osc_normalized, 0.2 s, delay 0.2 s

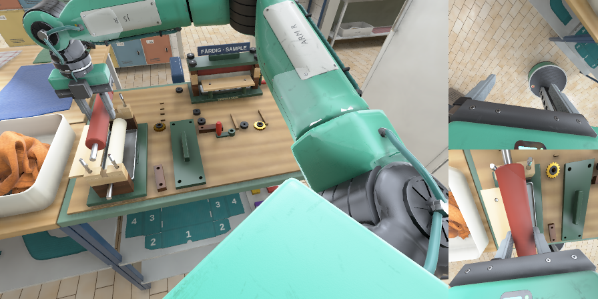R 649 -134 183, 0 -1 -100, -48 -87 1, 39. L 441 455 300, 0 0 -100, 0 -100 0, 110. Base. Head -44 47. Camera 112 -53 534, 49 -47 -73, -69 -72 0

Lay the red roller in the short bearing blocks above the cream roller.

[0.002, -0.002, -0.010, 0.000, 0.000, 0.000, 0.46, 0.002, -0.001, -0.001, 0.000, 0.000, 0.000, -1.00, 0.000, 0.000, 0.000, 0.000, 0.000]
